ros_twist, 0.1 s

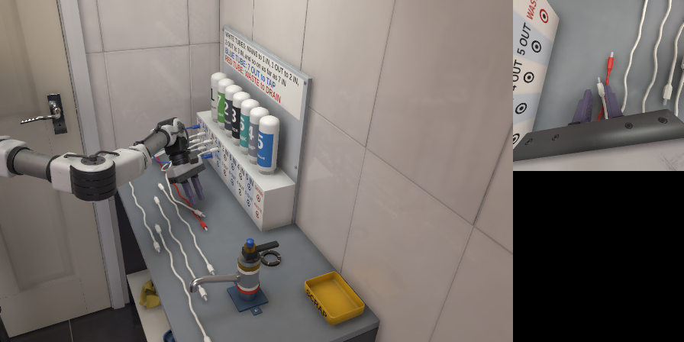R 785 -98 60, 20 -42 -89, -91 -42 0, 23. Base. Camera 421 -1169 856, 40 75 -52, 90 -44 5

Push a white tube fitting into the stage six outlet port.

twist: {linear: {x: 0.016, y: -0.043, z: -0.059}, angular: {x: 0.00, y: 0.00, z: 0.07}}
gripper: {position: 0.020}
cmd_vel: {linear: {x: 0.000, y: 0.000}, angular: {z: 0.00}}
